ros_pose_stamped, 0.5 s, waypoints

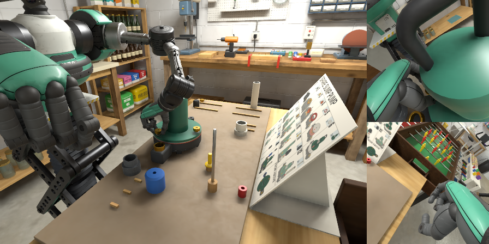R 536 -358 1124, 0 1 -100, 100 7 0, 14, tips 18 26 107, 17 68 108, 7 43 74, -10 41 66, -22 39 60. L 391 73 911, -8 16 -98, 100 -3 -8, 20, tips 14 -25 125, 24 -60 126, 6 -62 125, -10 -40 65, -22 -39 59. Base. Camera 753 -484 1254, -38 82 -43, 91 41 -3
right_pose: {position: {x: 0.5356, y: -0.3585, z: 1.1242}, orientation: {x: -0.682, y: -0.732, z: -0.001, w: 0.003}}
right_gripper: {position: 0.0140}
right_thumb: {thumb_x: 0.0176, thumb_y: 0.0264, thumb_z: 0.1066}
right_index: {index_x: 0.0175, index_y: 0.0677, index_z: 0.1079}
right_middle: {middle_x: 0.0065, middle_y: 0.0433, middle_z: 0.0745}
right_ring: {ring_x: -0.0100, ring_y: 0.0406, ring_z: 0.0660}
right_little: {little_x: -0.0217, little_y: 0.0387, little_z: 0.0597}
left_pose: {position: {x: 0.3908, y: 0.0727, z: 0.9110}, orientation: {x: -0.716, y: -0.693, z: -0.028, w: 0.085}}
left_gripper: {position: 0.0205}
left_thumb: {thumb_x: 0.0144, thumb_y: -0.0253, thumb_z: 0.1247}
left_index: {index_x: 0.0236, index_y: -0.0600, index_z: 0.1258}
left_middle: {middle_x: 0.0059, middle_y: -0.0616, middle_z: 0.1251}
left_ring: {ring_x: -0.0097, ring_y: -0.0398, ring_z: 0.0655}
left_little: {little_x: -0.0215, little_y: -0.0387, little_z: 0.0592}
base: {forward: 0.0000, left: 0.0000, turn_left: 0.000}

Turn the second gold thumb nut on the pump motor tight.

right_pose: {position: {x: 0.5355, y: -0.3597, z: 1.1241}, orientation: {x: -0.681, y: -0.732, z: -0.002, w: 0.003}}
right_gripper: {position: 0.0143}
right_thumb: {thumb_x: 0.0176, thumb_y: 0.0265, thumb_z: 0.1066}
right_index: {index_x: 0.0176, index_y: 0.0675, index_z: 0.1079}
right_middle: {middle_x: 0.0065, middle_y: 0.0433, middle_z: 0.0737}
right_ring: {ring_x: -0.0100, ring_y: 0.0404, ring_z: 0.0655}
right_little: {little_x: -0.0215, little_y: 0.0386, little_z: 0.0597}
left_pose: {position: {x: 0.3900, y: 0.0721, z: 0.9107}, orientation: {x: -0.974, y: -0.210, z: -0.071, w: 0.056}}
left_gripper: {position: 0.0029}
left_thumb: {thumb_x: 0.0160, thumb_y: -0.0373, thumb_z: 0.1217}
left_index: {index_x: 0.0230, index_y: -0.0520, index_z: 0.1234}
left_middle: {middle_x: 0.0059, middle_y: -0.0550, middle_z: 0.1235}
left_ring: {ring_x: -0.0097, ring_y: -0.0398, ring_z: 0.0654}
left_little: {little_x: -0.0210, little_y: -0.0387, little_z: 0.0588}
base: {forward: -0.0001, left: 0.0000, turn_left: 0.000}
